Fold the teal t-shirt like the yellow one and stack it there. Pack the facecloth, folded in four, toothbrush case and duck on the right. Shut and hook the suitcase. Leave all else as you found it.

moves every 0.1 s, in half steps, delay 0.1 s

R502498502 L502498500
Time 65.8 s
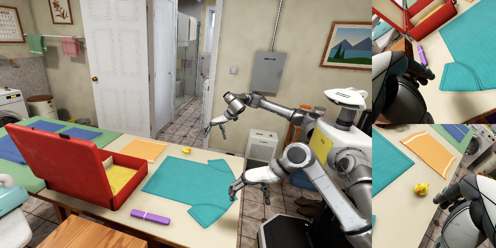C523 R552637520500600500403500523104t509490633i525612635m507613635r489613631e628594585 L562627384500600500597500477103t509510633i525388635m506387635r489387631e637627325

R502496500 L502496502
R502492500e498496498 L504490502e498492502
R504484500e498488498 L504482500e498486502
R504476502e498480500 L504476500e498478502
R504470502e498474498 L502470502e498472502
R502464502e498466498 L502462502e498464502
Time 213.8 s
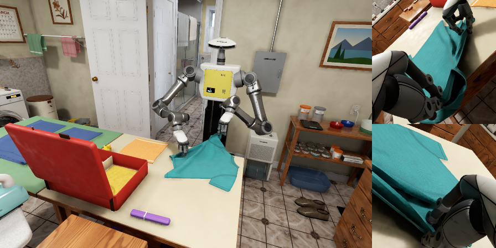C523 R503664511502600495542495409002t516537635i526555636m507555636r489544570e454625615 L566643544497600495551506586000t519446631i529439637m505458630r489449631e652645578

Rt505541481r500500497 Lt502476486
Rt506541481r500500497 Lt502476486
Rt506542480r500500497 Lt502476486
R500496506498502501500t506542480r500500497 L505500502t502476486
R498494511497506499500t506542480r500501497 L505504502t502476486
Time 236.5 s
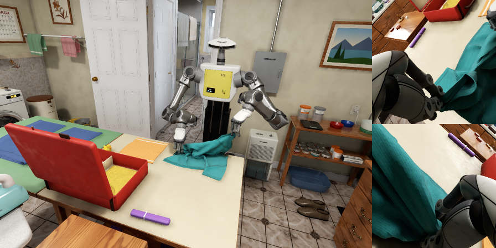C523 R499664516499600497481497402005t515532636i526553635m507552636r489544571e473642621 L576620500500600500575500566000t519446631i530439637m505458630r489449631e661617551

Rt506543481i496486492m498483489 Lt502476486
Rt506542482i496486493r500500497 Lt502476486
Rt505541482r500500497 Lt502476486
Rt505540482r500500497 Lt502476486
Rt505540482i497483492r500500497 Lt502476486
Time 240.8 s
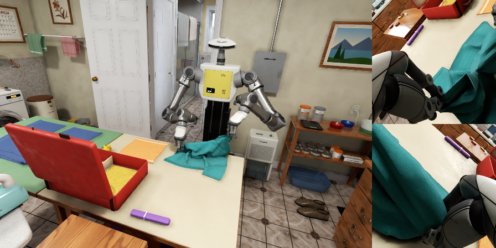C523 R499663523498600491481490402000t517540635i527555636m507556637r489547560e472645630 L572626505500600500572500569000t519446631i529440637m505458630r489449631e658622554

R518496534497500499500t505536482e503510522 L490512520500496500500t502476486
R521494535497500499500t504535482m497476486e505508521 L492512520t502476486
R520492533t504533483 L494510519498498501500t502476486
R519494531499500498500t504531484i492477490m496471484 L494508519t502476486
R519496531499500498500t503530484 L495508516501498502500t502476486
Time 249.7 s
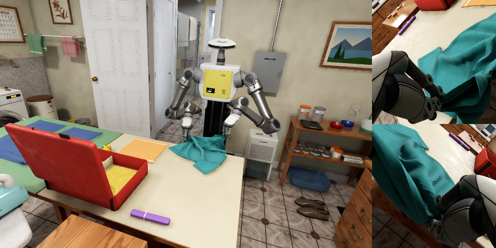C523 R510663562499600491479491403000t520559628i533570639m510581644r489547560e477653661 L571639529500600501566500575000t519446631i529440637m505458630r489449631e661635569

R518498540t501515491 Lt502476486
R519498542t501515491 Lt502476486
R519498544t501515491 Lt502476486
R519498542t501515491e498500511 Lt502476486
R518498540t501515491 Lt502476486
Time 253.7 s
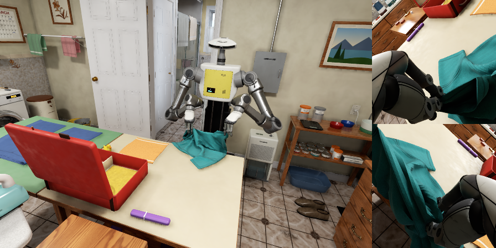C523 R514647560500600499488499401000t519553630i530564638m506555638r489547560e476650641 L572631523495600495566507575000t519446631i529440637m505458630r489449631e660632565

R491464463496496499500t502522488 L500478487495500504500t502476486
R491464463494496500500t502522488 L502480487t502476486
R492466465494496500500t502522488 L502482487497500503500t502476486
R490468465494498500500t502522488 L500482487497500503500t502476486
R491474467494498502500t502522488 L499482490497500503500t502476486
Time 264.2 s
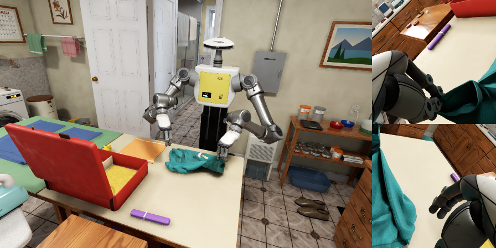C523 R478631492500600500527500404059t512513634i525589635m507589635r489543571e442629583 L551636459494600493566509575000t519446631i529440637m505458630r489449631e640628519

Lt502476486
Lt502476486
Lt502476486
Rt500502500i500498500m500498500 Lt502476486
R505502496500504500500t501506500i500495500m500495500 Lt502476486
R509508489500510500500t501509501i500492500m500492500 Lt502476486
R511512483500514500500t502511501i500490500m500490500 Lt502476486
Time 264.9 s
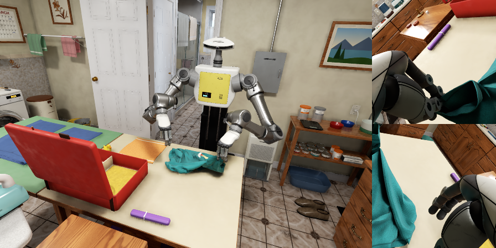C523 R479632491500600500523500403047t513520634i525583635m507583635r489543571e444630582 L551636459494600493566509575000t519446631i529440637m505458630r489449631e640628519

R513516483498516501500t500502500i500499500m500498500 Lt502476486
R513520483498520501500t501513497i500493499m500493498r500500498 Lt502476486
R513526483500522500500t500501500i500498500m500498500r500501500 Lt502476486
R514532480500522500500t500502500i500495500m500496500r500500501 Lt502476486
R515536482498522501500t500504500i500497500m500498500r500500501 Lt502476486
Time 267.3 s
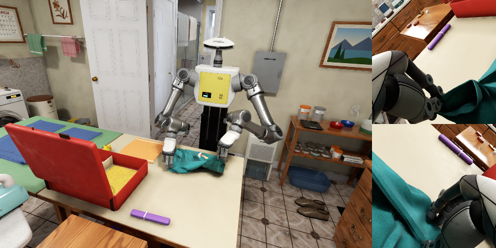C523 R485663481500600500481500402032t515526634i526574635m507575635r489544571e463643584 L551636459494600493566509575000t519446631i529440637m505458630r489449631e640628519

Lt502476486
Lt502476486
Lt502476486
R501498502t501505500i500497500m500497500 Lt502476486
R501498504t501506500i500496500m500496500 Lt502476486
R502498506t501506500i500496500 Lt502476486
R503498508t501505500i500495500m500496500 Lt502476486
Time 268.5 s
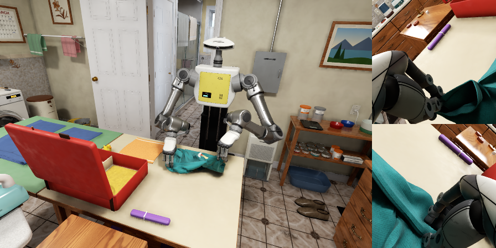C523 R486663483500600500481500402010t516538634i526564635m507565635r489544571e463644585 L551636459494600493566509575000t519446631i529440637m505458630r489449631e640628519

R500500506t501504500i500495500m500496500 Lt502476486
R500498506t501504500i500495500m500496500 Lt502476486
R501498508t501504500i500495500m500496500 Lt502476486
Rt501504500i500494500m500496500 Lt502476486
Rt501505500i500494499m500495500 Lt502476486
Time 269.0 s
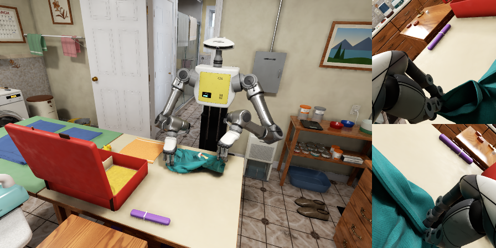C523 R486663484500600500481500402000t517542635i526557636m507559635r489544571e463644586 L551636459494600493566509575000t519446631i529440637m505458630r489449631e640628519

R501498502i499493498m500495500 Lt502476486
Rt501508499m500495500 Lt502476486
Rt501504499m500494500 Lt502476486
Rt502512496i498495498m499495497 Lt502476486
R501498502t503526490i496488495m498489493r500500497 Lt502476486
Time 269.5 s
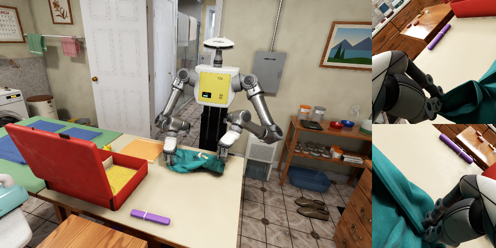C523 R486663484500600500481500402000t517542636i527555636m507556636r489544571e463644586 L551636459494600493566509575000t519446631i529440637m505458630r489449631e640628519

Rt505538482i494483492m498484489 Lt502476486
Rt505540480i493481491m498482489r500500497 Lt502476486
Rt505539480m499483490r500500497 Lt502476486
R499492503t505539480r500500497 L499494503t502476486
R497484503t505538480r500500497 L499488503498498501500t502476486
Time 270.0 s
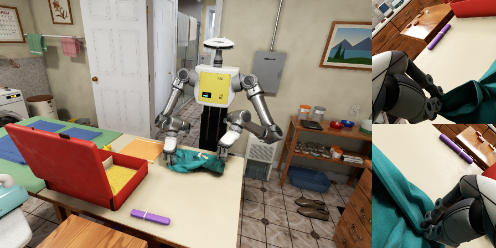C523 R486662484500600500481500402000t518545635i528554636m507555635r489544566e463644586 L551636459494600493566509575000t519446631i529440637m505458630r489449631e640628518

R494476502t505538480i492482492r500501497e488490489 L500480500499498503500t502476486
R492470503t505538480r500501497 L500476500497498503500t502476486
R490466501t505538480r500501497 L500474500t502476486
R490464501t505538480r500501497 L500474500496500501500t502476486
R490462501t505538480i492483492 L500470500497500503500t502476486
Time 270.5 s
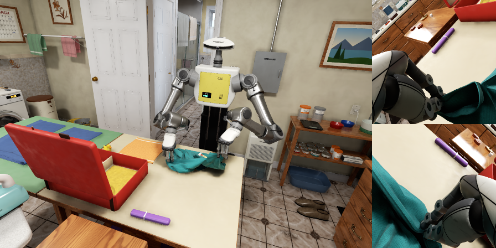C523 R484655484500600500481500402000t518545635i528553635m507555635r489545561e460642584 L551630458492599491565512575000t519446631i529440637m505458630r489449631e639627517

R490460501498500501500t505538480r500501498 L500470500497498503500t502476486
R489458499494498502500t505538481r500501499 L500468500497498503500t502475486
R490456501490494501500t505537481i494481491 L499466498497498503500t502475486
R490458501488492502500t505537481 L499466498497498503500t502475486
R490458501485492501500t505537481i494481491 L500468500495498504500t502475486
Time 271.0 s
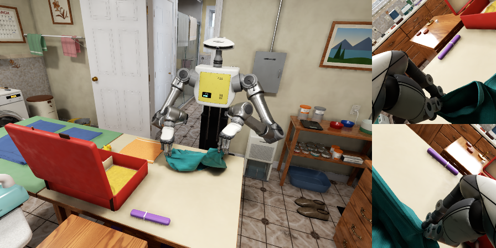C523 R481645483499600493485493401000t518546635i525555636m507554635r489546560e457639583 L551622457490599488563516576000t519447631i529440637m505458630r489449631e638625515

R489460499485492501500t505537481 L500470500t502475486
R489462499486492503500t505537481 L500470500496500501500t502475486
R491466499488492502500t505537481 L498472501496500501500t502475486
R491468499490494501500t505537481 L498474501497500503500t502475486
R493472498492496501500t505537481 L500478500497498503500t502475486
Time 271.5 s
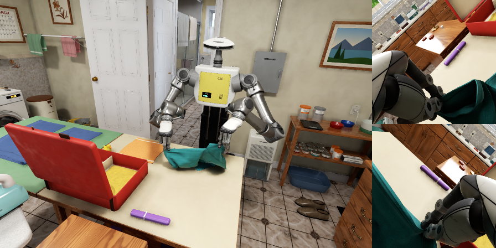C523 R479636482499598482491482402000t518546635i527554636m507554635r489546560e453638584 L550615457487598485562520576000t519447631i529440637m505458630r489449631e638622513

R494476500492496501500t505537481 L501482502t502475486
R496486501t505537481 L501488502t502475486
Rt505537481 Lt502475486
Rt505537481 Lt502475486
Rt505537481 Lt502475486
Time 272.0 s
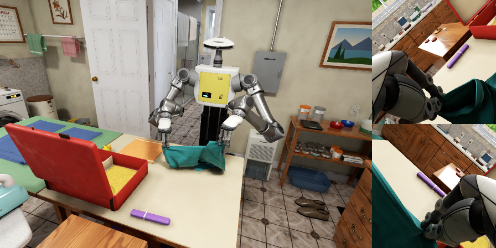C523 R478634482499598480493479402000t518546635i527554636m507554635r489546560e452637585 L550614457487598484562520576000t519447631i529440637m505458630r489449631e637622512

R501498502t505537481 Lt502475486
Rt505537481 Lt502475486
Rt505537481 Lt502475486
Rt505537481 Lt502475486
Rt505537481 Lt502475486
Rt505537481 Lt502475486
Rt505537481 Lt502475486
R500492500498500501500t505537481 L501490502499500503500t502475486
R499478498494500502500t505537481 L502476499495500504500t502475486
R499464496490500501500t505537481 L503462497491498505500t502475486
R501456496487500500500t505537481 L501456496492498507500t502475486
R500450494487500500500t505537481 L499450492490498508500t502475486
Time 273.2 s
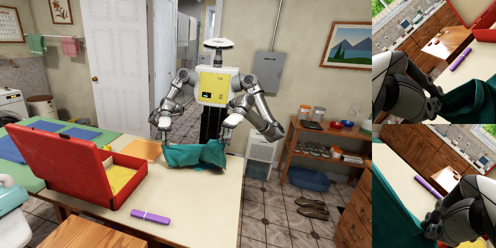C523 R478629480498597475493475403000t518546635i527554636m507554635r489546560e451636583 L550609456485597480560525576000t519447631i529440637m505458630r489449631e637620511

R499448492486500503500t505537481 L501446489488496508500t502475486
R498444488484500503500t505537481 L500444487488496508500t503475486
R497442486484500501500t505537481 L498442488487496511500t503475486
R497440484483502500500t505538481e494482481 L497438484487496511500t503475486
R495438480481502500500t505538481e495482479 L498436482485496512500t503475486
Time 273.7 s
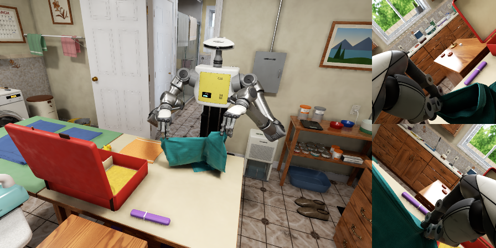C523 R478615477497593463493463407000t518546635i527554636m507554635r489546560e451633579 L550595452478593470556537574000t519447631i529440637m505458630r489449631e635617508

R495438479480500503500t505538481 L499434477485496512500t503475486
R494438477480500503500t505538480 L496436476483496512500t503475486
R493438475480502503500t505538480 L495436474483496512500t503475486
R493438473479502501500t505538480 L495438472483496512500t503475486
R493440468479502501500t505538480 L493438468483496512500t503475486
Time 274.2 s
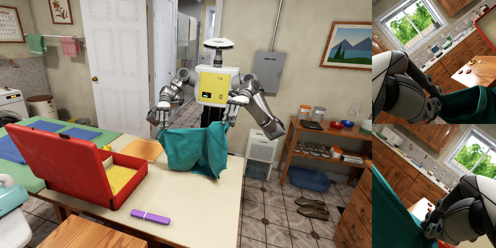C523 R476599469495585448492448415000t518547635i527554636m507554635r489546560e450629573 L548578445470585457549552570000t519447632i529441637m505458630r489449631e632612504

R490442465482502502500t505538480 L491440467484496510500t503475486
R491442461484504503500t505538480 L490440463486494509500t503475486
R488444460486504503500t505538481 L490442459488494508500t503475486
R488446458486504503500t505538481 L489444455487496506500t503475486
R486446454486504503500t505538481 L486446454487496506500t503475486
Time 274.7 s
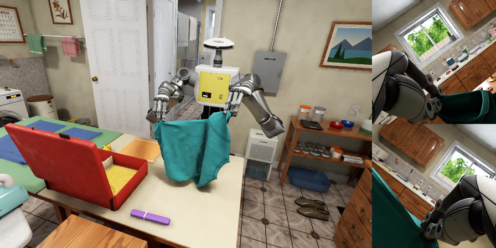C523 R473583457492577436491436424000t518547635i527554636m507553635r489546560e452623564 L545562433466577446541564565000t519447632i529441637m505458630r489449631e626606499

R486448452485504501500t505538480 L486448452487494506500t503475486
R485450450484504501500t505538480 L485450450488494508500t503475486
R484454448486504503500t505538480 L484452448488496508500t503475486
R484458448486504503500t505538480 L484456448487496506500t503475486
R484462448486504503500t505538480 L484460448487496506500t503475486
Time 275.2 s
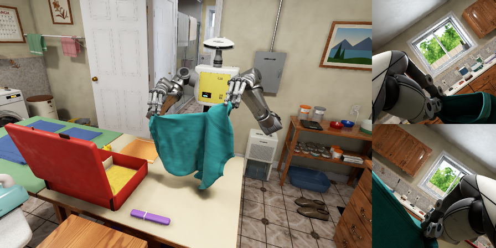C523 R469572445489570429490428431000t518547635i527554636m507553635r489546560e455616555 L542551420464570438535572560000t519447632i529441637m505458630r489449631e619599495

R485464450488504502500t505538480 L484462448487496506500t503475486
R483466451488504502500t505538480 L485464450489496506500t503474486
R484470453488502502500t505538480 L486470452489496506500t503474486
R485474456488502502500t505538480e511474475 L485474456489496506500t503474486
R486476458490502501500t505538480 L486476458491496505500t503474486
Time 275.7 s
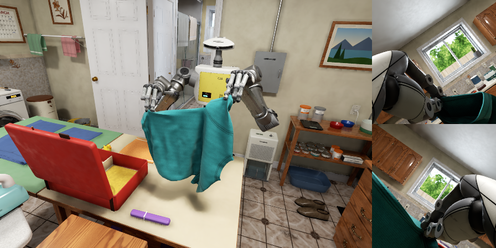C523 R465564431486562423490422438000t518547635i527554636m507553635r489546560e458609548 L538542406463563431530578555000t519447632i529441637m505458630r489449631e611593492

R487478462492502501500t505537480 L487478462493498504500t503474485
R488482466492502501500t505537481 L488480464493498504500t503474485
R492488475494502500500t505537481 L493484473493498504500t503474485
R496492489t505537481m498484491 Lt503474485
Rt505537481 Lt503474485
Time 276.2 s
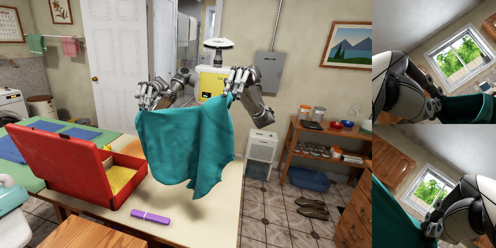C523 R462560421485558420489418443000t518547635i527554636m507553635r489546560e461605544 L535538396462558427526582551000t519447632i529441637m505458630r489449631e606589491

R499496504t505537481 Lt503474485
Rt505537481 L499498504t503474485
Rt505537481 L499498503t503474485
Rt505537481 Lt503474485
Rt505537481 Lt503474485
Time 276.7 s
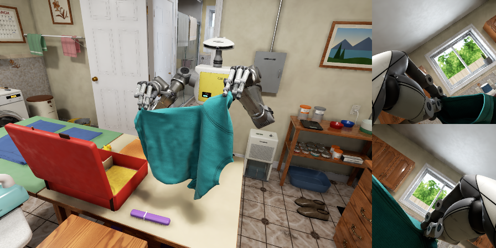C523 R462559421485558420489418443000t518547635i527554636m507553635r489546560e461605544 L535538396462557427526582551000t519447632i529441637m505458630r489449631e606589491

Rt505537481 Lt503474485
Rt505537481 Lt503474485
Rt505537481 Lt503474485
Rt505537481 Lt503474485
Rt505537481 Lt503474485
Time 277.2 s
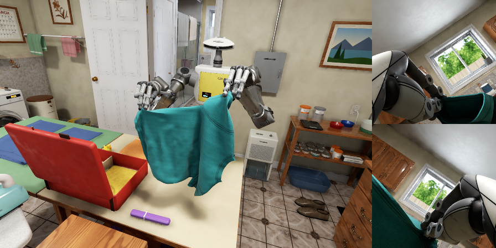C523 R462559421485558420489418444000t518547635i527554636m507553635r489546560e461605544 L535538396462557427526582551000t519447632i529441637m505458630r489449631e606589491

Rt505537481 Lt503474485
Rt505537481 Lt503474485
Rt505537481 Lt503474485
Rt505537481 Lt503474485
Rt505537481 Lt503474485
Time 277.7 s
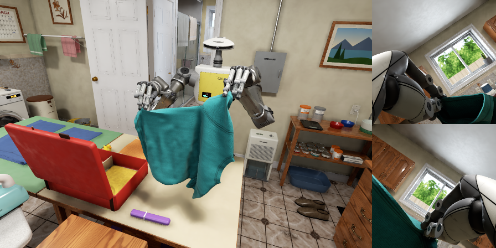C523 R462559421485558420489418443000t518547635i527554636m507553635r489546560e461605544 L535538396462557427526582551000t519447632i529441637m505458630r489449631e606589491

Rt505537481 Lt503474485
Rt505537481 Lt503474485
Rt505537481 Lt503474485
R503496497t505537481 L504498499t503474485
R511490482t505537481 L514502485502500499500t503474485
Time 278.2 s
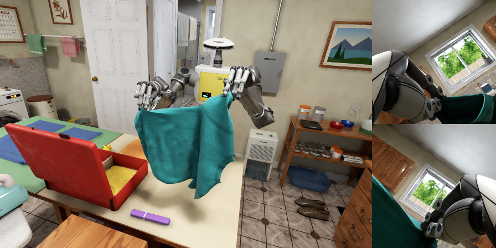C523 R462559421485558420489418443000t518547635i527554636m507553635r489546560e461605544 L535538396462557427526582551000t519447632i529441637m505458630r489449631e606589491

R519486464503500501500t505537481 L524506471504500499500t503474485
R527484455504500501500t505537481 L533512461504500499500t503474485
R529486454504500499500t505537481 L536514462504498499500t503474485
R526488464504500499500t505537481 L534516469504500499500t503474485
R521492476504500499500t505537481 L524518479504500499500t503474485
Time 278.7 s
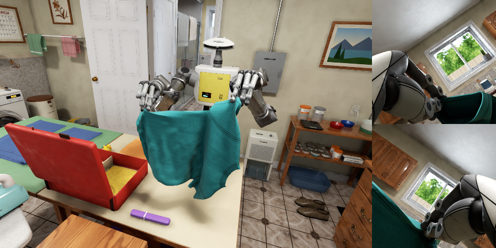C523 R468557411485560421488420441000t518547635i527554636m507553635r489546560e468596537 L541541388464560429527580554000t519447632i529441637m505458630r489449631e610586490

R514498493506500500500t505537481 L518524492505500496500t503474485
R511510509508500499500t505537481 L513528506505500496500t503474485
R511522526508498497500t505537481 L512534521507502496500t503474485
R515538537508498497500t505537481 L514538535507502496500t503474485e530526509
R519552550508498499500t505537481 L519544550509502495500t503474485
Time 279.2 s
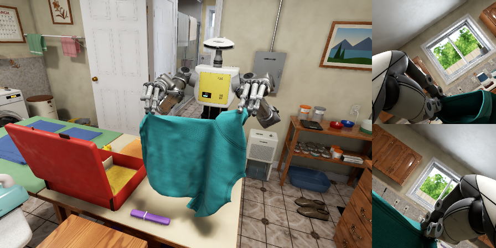C523 R472561412486565425488424436000t518547635i527554636m507553635r489546560e469598537 L546550389465565433530576558000t519447632i529441637m505458630r489449631e616590491

R522562558510498499500t505537481 L525548559509502495500t503474485
R524570564510498499500t505537481e488562540 L525552566509504497500t503474485
R523570566510496499500t505537481 L523552568509504497500t503474485
R522566564512496498500t505537481 L523552566511504494500t503474485
R519560561512498498500t505537481 L520550563510502492500t503474485
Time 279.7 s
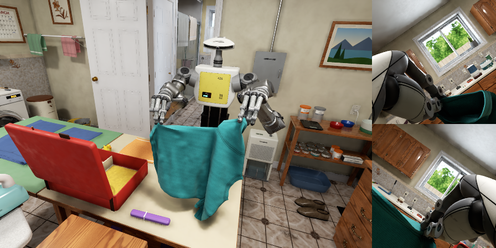C523 R478579428489571431489430430000t518547635i528554636m507553635r489546560e466614548 L552564405466571438534570562000t519447632i529441637m505458630r489449631e627603497

R518556559512498498500t505537481 L518548559511502494500t503474485
R518556557512498498500t505537481 L518550559511504494500t503474485
R515554556512498498500t505537481 L516548558513504494500t503474485
R515552556514498497500t505537481 L516546558512504492500t503474485
R515550556512498498500t505537481 L514544559511504494500t503475485
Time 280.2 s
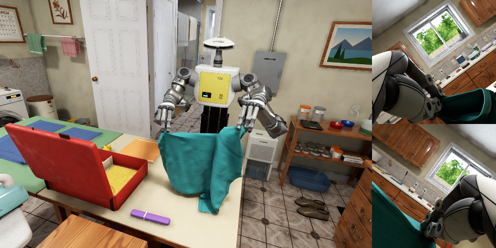C523 R482592441491577437489436424000t518548635i528554636m507553635r489546560e466625557 L556576418468577445539564567000t519447632i529441637m505458630r489449631e636611504

R515548556512500498500t505537481 L513542557511504494500t503475485
R514548554512500498500t505537481 L512540555511502494500t503475486
R512544553512498498500t505537481e492524532 L512538553510502492500t503474486
R511542549510498499500t505537481 L511538551509502495500t503474486
R510538547510498499500t505537481 L509534550509504495500t503474486
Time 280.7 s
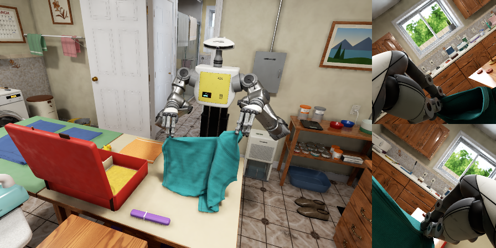C523 R486604455493583444489444418000t518548635i528554636m507553635r489546560e465633567 L560587432471583452543556571000t519447632i529441637m505458630r489449631e643617510

R509536545510498499500t505537481 L508532548509504495500t503474486
R509534544510498499500t505537481 L509530544509502495500t503475486
R507532540508500499500t505537481 L507526540507502496500t503475485
R507528538508500499500t505537481 L506524536507502496500t503475485
R505524534t505537481 L505520534505502496500t503475486e517504511
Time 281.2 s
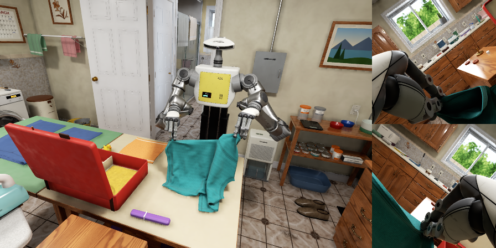C523 R489614466494587451489451414000t518548635i528554636m507553635r489546560e466639574 L562596444473587459547549573000t519447632i529441637m505458630r489449631e648621515

R503518528506498500500t505537481 L503516528505500496500t503475486
R501510516t505537481 L502508518t503475486
R500502506502500499500t505537481 Lt503475486
Rt505537481 Lt503475486
Rt505537481 Lt503475486
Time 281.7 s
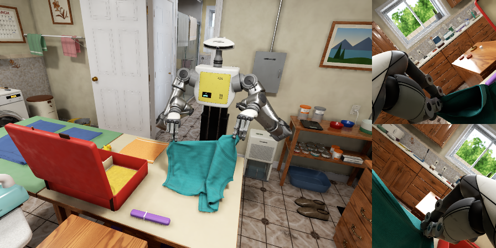C523 R489617470494588453489453412000t518548635i528554636m507554635r489546560e466641577 L563599447475588461548547574000t519447632i529441637m505458630r489449631e649621517

Rt505537481 Lt503475486
Rt505537481 Lt503475486
Rt505537481 Lt503475486
Rt505537481 Lt503475486
R501506508502498499500t505537481 L501506510502502499500t503475486
R501514516504498501500t505537481 L503518522503504497500t503475486
